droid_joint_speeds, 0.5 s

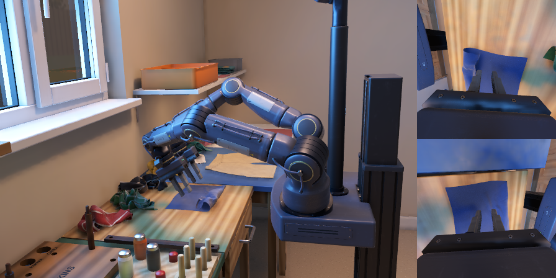R joints 6 62 14 64 -27 90 -71, 505 -183 816, -50 0 -87, -87 0 50, 23. L joints -12 77 23 47 -26 95 -53, 504 -24 818, -50 0 -87, 87 0 -50, 23. Torso joints 469. Base. Camera 44 1354 1353, 25 -94 -23, -97 -25 -4

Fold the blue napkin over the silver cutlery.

[-0.01, -0.23, 0.01, 0.29, -0.09, -0.40, 0.08, 0.76, -0.03, -0.23, -0.04, 0.33, -0.13, -0.39, 0.10, 0.75, 0.000, 0.000, 0.000, 0.000]
